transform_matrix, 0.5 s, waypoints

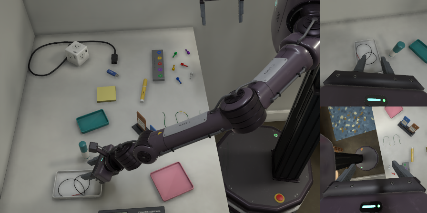R 312 19 360, -15 32 -94, 99 9 -13, 110. L 692 490 81, 71 -8 -70, -11 -99 0, 44. Base. Camera 365 1060 1156, 10 -62 -78, -99 -14 -1
right matrix: -0.044 0.987 -0.152 0.312 0.943 0.091 0.320 0.019 0.330 -0.129 -0.935 0.360; gripper: 0.110
left matrix: 0.691 -0.113 0.715 0.692 -0.081 -0.994 -0.079 0.490 0.719 -0.003 -0.695 0.081; gripper: 0.044
base: 0.000 0.000 0.000

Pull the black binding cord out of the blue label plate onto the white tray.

right matrix: -0.044 0.988 -0.151 0.312 0.943 0.091 0.320 0.019 0.330 -0.128 -0.935 0.360
left matrix: 0.691 -0.123 0.713 0.652 -0.083 -0.992 -0.091 0.495 0.718 0.004 -0.696 0.151; gripper: 0.100
